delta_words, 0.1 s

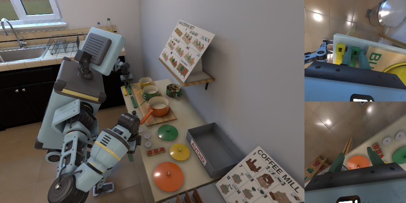R -101 675 456, 0 100 0, 10 0 99, 70. L -252 830 1309, 0 100 0, 95 0 31, 22. Base. Camera 1602, -1 62 79, 100 1 0

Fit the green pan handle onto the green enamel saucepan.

R right 0 L right 2 up 16 near 3 tipaway 0 close 22 B500500500
